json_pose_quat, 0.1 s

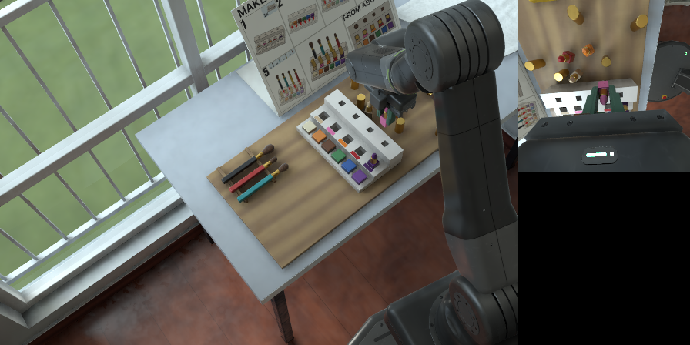R 545 -99 108, 0 0 -100, -98 -21 0, 19. Base. Camera -56 379 1251, 46 -12 -88, -42 -90 -10
{"arm": {"position": [0.545, -0.099, 0.108], "rotation": [0.003, 0.778, -0.628, 0.000], "gripper": 0.019}, "base": [0.000, 0.000, 0.000]}

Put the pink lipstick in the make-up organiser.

{"arm": {"position": [0.576, -0.053, 0.111], "rotation": [0.000, 0.778, -0.628, -0.001], "gripper": 0.000}}
